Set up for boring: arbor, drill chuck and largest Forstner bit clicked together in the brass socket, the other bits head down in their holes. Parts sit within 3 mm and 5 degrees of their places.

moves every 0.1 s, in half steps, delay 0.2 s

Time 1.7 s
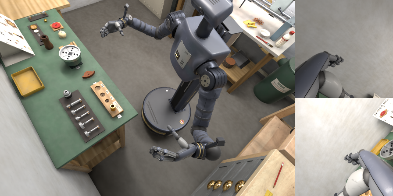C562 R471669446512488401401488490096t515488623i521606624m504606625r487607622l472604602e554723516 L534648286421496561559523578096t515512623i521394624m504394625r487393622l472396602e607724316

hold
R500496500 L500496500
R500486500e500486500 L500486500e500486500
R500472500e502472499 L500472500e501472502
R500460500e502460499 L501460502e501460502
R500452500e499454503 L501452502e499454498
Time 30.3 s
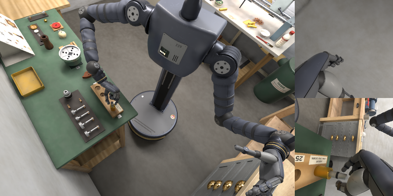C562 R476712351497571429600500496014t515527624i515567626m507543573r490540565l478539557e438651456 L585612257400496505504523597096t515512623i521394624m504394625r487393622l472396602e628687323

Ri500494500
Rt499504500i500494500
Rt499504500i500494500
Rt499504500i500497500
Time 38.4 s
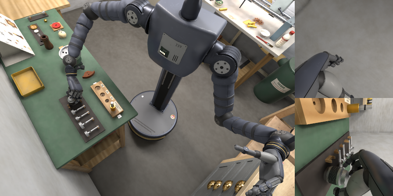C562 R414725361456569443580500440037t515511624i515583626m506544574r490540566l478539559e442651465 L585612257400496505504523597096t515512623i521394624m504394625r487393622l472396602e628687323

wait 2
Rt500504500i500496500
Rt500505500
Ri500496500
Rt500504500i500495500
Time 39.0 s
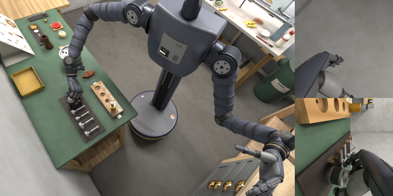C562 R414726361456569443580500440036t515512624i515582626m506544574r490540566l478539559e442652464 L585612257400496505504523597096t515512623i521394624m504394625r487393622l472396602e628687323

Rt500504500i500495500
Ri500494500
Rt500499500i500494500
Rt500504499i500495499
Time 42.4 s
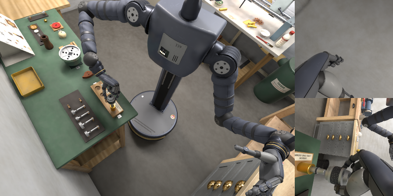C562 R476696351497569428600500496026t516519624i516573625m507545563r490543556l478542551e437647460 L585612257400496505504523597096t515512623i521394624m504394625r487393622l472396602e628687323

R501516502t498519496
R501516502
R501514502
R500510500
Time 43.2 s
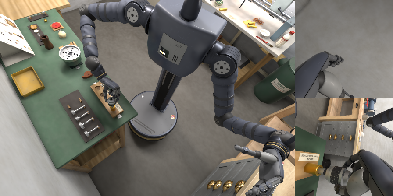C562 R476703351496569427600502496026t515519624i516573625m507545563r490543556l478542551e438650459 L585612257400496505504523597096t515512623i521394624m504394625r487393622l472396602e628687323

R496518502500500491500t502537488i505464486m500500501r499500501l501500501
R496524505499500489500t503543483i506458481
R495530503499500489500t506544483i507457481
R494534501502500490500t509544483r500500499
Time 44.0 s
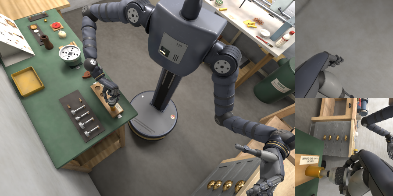C562 R476706352502567426600492496022t505523623i514575625m507545564r490543556l478542552e440653460 L586611258400496505504523597096t515512623i521394624m504394625r487393622l472396602e628687323

R501508497506498511500
R503500496506500511500
R503494496503500510500
R504496498502500508500
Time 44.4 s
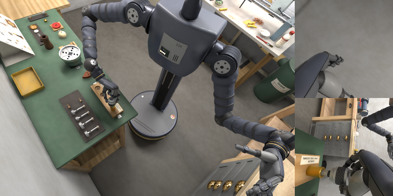C562 R476706352501567426600494496022t506523623i515575625m507545563r490543556l478542551e440652460 L586612258400496505504523597096t515512623i521394624m504394625r487393622l472396602e628687323

Rt509542483
hold
hold
R502498499500500504500t507542482
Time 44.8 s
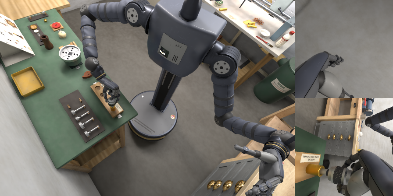C562 R476705351498568427600499496023t510522624i516575625m507545563r490543556l478542551e439651460 L585612257400496505504523597096t515512623i521394624m504394625r487393622l472396602e628687323

R504496498501500506500
hold
R502496499499500503500t505542482
hold
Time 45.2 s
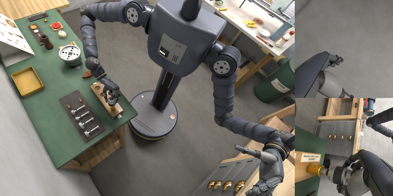C562 R476705351496569427600501496023t511522624i516575625m507545563r490543556l478542551e439651459 L585612257400496505504523597096t515512623i521394624m504394625r487393622l472396602e628687323

hold
R504500498t501523494i502476494
R504502498t500501500i500499500
R502502499501500502500t500499500i500502500
Rt500499499i500504500
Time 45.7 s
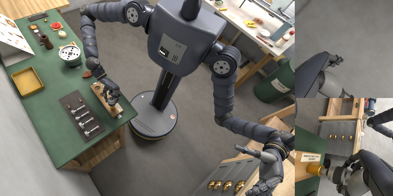C562 R476705351496568427600501496024t511520624i516574625m507545563r490543556l478542551e439651459 L585612257400496505504523597096t515512623i521394624m504394625r487393622l472396602e628687323

R501494502t500498499i500504500
R501484506t501491499i500508500m500499503r500499502l500499501
R501470515502502499500t503490500i500506500m500499507r500497503l501497503
R499458521507506496500t503494501i499502500m500499508r500498506l500499504
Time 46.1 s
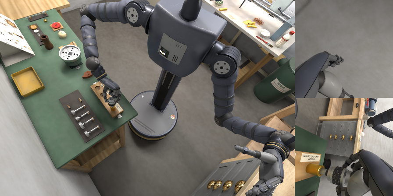C562 R476704351496569427600502496030t511517623i516579625m507545563r490543556l478542551e439650459 L585612257400496505504523597096t515512623i521394624m504394625r487393622l472396602e628687323

R492450515513512491500t502499501m500499507r500499504l501499503
R483448507520518487500t502505501i500497500m500500506r500500507l501500506
R472458494526522484500t502512500i501490500m500500502r500500504l501499504
R461472482525524483500t501503500i500498500m500501502r500500504l500500504
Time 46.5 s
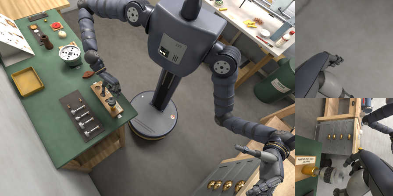C562 R475695355495574433599498490038t514510624i515582625m507543572r490540561l478540555e437643462 L586612257400496505504523597096t515512623i521394624m504394625r487393622l472396602e628687323

R452488469525522483500t501512499i501487499m500500499r500500501l500500501
R446500461524522485500t499497500i499504500m500500501r500500501l500500501
R439512453524522485500
R436524450526522484500
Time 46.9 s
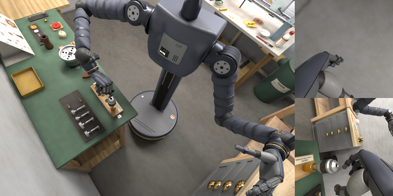C562 R466691351494586449596490472024t516520624i516573625m507543573r490540566l479539559e435643458 L585612257400496505504523597096t515512623i521394624m504394625r487393622l472396602e628687323

R435534446526522484500t500497500
R434542442524522485500
R434548442524522485500
R435550444524524485500
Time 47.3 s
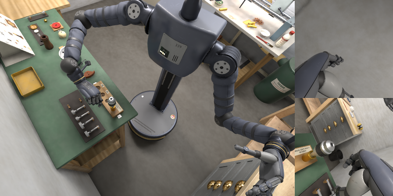C562 R453697340498594466588485455033t515514624i515580625m507543574r490540566l478539560e434652445 L585612257400496505504523597096t515512623i521394624m504394625r487393622l472396602e628687323

R438552447524524485500
R443550451524522485500
R451548458524522485500
R458544463525522487500
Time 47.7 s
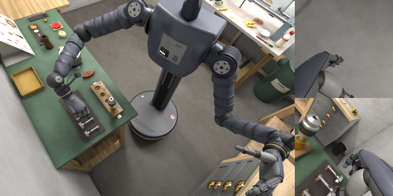C562 R440708329506598483577485438033t515514624i515580625m507543574r490540566l478539560e435658428 L585612257400496505504523597096t515512623i521394624m504394625r487393622l472396602e628687323

R470538473523520488500
R479528482519518490500
R488520490512514494500
R495512496509508495500
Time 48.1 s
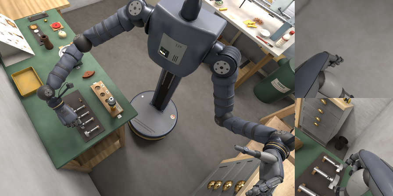C562 R432717323515599499566489425033t515514624i515580625m507543574r490540566l478539560e437660411 L585612257400496505504523597096t515512623i521394624m504394625r487393622l472396602e628687323

R497506499504504498500
hold
hold
hold
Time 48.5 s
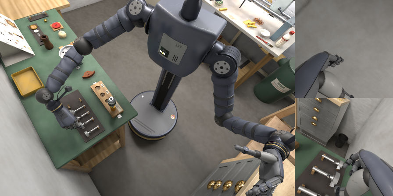C562 R431719322519598504561492421033t515514624i515580625m507543574r490540566l478539560e438660406 L585612257400496505504523597096t515512623i521394624m504394625r487393622l472396602e628687323

R504520498
R507540496
R508544498
R504534498
R502524499
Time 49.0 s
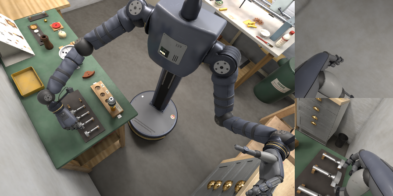C562 R432723321518598504561491421033t515514624i515580625m507543574r490540566l478539560e440661405 L585612257400496505504523597096t515512623i521394624m504394625r487393622l472396602e628687323

R502518499
R501512502
R502508499
hold
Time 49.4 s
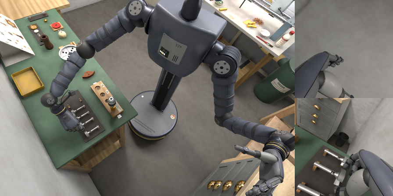C562 R433729321518598504561491421033t515514624i515580625m507543574r490540566l478539560e441663403 L585612257400496505504523597096t515512623i521394624m504394625r487393622l472396602e628687323

R500500500
hold
Rt500506500i500495500
hold
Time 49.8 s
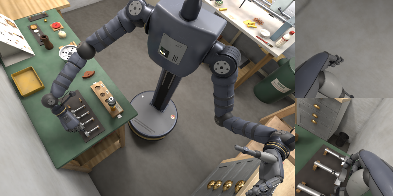C562 R433730321518598504561492421033t515514624i515580625m507543574r490540566l478539560e442664402 L585612257400496505504523597096t515512623i521394624m504394625r487393622l472396602e628687323

Ri500495500
Rt500504500i500495500
Ri501496500
Rt501512498i502488498m500500497r500500498l500500498
Rt501520496i502481496r500500497l501500497
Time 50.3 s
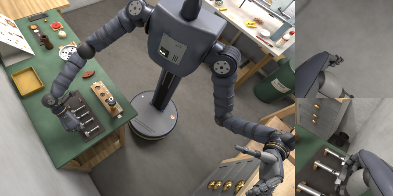C562 R433730321518598504561492421026t515518624i515576625m507543574r490540566l478539560e442664403 L585612257400496505504523597096t515512623i521394624m504394625r487393622l472396602e628687323

Rt502521495i502480495m500500497
R500494500t502522495i502478495m500500497r500500497l501501497
R500486500m500500497r500500497
R500478500497498499500m500500497l500500498
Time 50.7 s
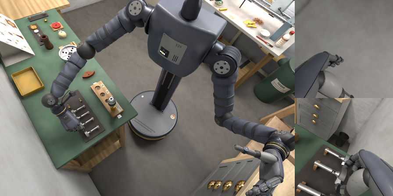C562 R433730321518598504561492421024t515520624i515574625m507543571r490540563l479539557e442664403 L585612257400496505504523597096t515512623i521394624m504394625r487393622l472396602e628687323

R503474501494496501500m500500497r500500497l500500498
R505474504487492505500
R506474508480488506500m500500497r500501497l500501498
R510472511475484504500
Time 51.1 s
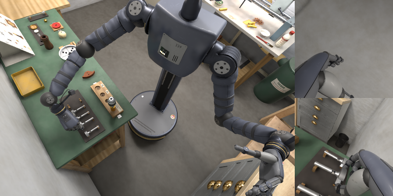C562 R433726321518598502562490422024t515520624i515574625m507543568r490540560l479540554e441663405 L585612257400496505504523597096t515512623i521394624m504394625r487393622l472396602e628687323

R515468515471482506500m500500497r500501498l500501498
R521460518468480508500
R525456523468480508500
R529452525470480507500m500501499r500501499l500501499
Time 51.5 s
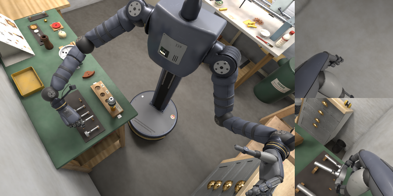C562 R435720322514598486571480432024t515520624i515574625m507543565r490541558l478541552e439664414 L585612257400496505504523597096t515512623i521394624m504394625r487393622l472396602e628687323

R532448526470480507500
R535446527468480508500
R535444529468480508500
R537444532470480507500
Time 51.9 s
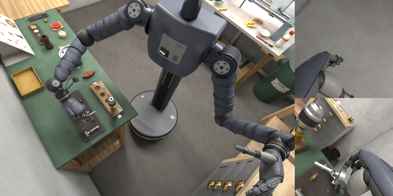C562 R441710327512593466581471449024t515520624i515574625m507544563r490542556l478542551e438663426 L585612257400496505504523597096t515512623i521394624m504394625r487393622l472396602e628687323

R539442531470480507500
R542442532470480507500
R542444532470480507500
R539446531470480507500
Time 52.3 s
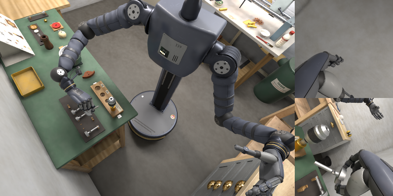C562 R449697333513584447589467469024t515520624i515574625m507544563r490542556l478542551e438662439 L585612257400496505504523597096t515512623i521394624m504394625r487393622l472396602e628687323

R539448531470480507500
R541452531468480508500
R541456531468480508500
R538460530470480507500
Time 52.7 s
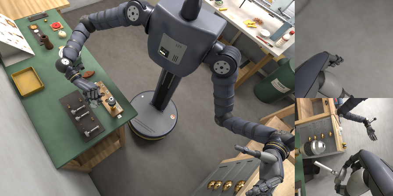C562 R457685339517571431594468490024t515520624i515574625m507544563r490542556l478542551e438659448 L585612257400496505504523597096t515512623i521394624m504394625r487393622l472396602e628687323

R535464529470480507500
R534472525470480507500
R531478524470480507500t500522495m500501500r499501499
R527484522468480508500e517518511
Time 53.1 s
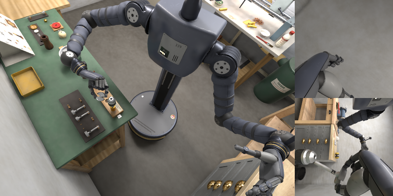C562 R466676345524555420596474511024t515520624i515574625m507544563r490542556l478542551e440657456 L585612257400496505504523597096t515512623i521394624m504394625r487393622l472396602e628687323

R525490518468480508500e520524508
R519498515470480507500
R515504512472482508500
R511508508474484507500
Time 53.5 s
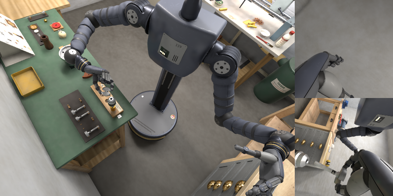C562 R472672349534537413594484530025t515520624i515574625m507545563r490543556l478542551e444660459 L585612257400496505504523597096t515512623i521394624m504394625r487393622l472396602e628687323

R507510505479486507500
R504510503484488504500
R501512502488492504500
R500510500
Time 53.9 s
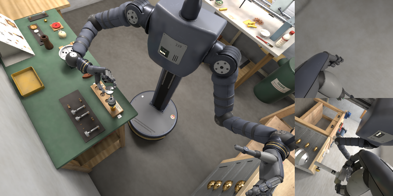C562 R475672351543522412590496543025t514520624i515574625m507545563r490543556l478542551e447665458 L585612257400496505504523597096t515512623i521394624m504394625r487393622l472396602e628687323

R500504500498498501500
hold
hold
hold
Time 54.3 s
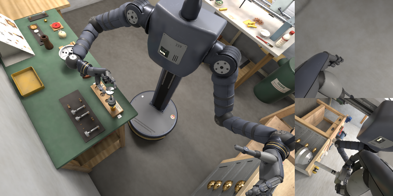C562 R475674351546518413589500546025t514520624i515574625m507545563r490543556l478542551e447667457 L585612257400496505504523597096t515512623i521394624m504394625r487393622l472396602e628687323

R498504501
R498508501
R499510503501500497500
R499510503
R498512501
